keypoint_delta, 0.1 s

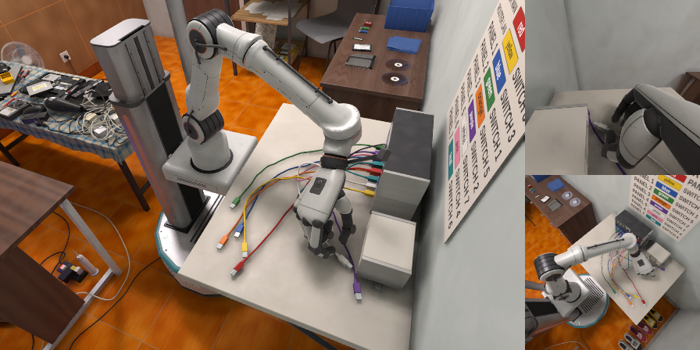R 145 671 379, 29 88 -36, -76 -1 -64, 9, tips 25 45 155, 25 88 157, 9 62 105, -14 57 94, -30 55 84. Base. Camera 698, -4 73 68, 100 5 0

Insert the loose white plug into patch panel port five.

R502504496503500502496499497t500500500i500500500m500500500r500500500l501500499 B500500500
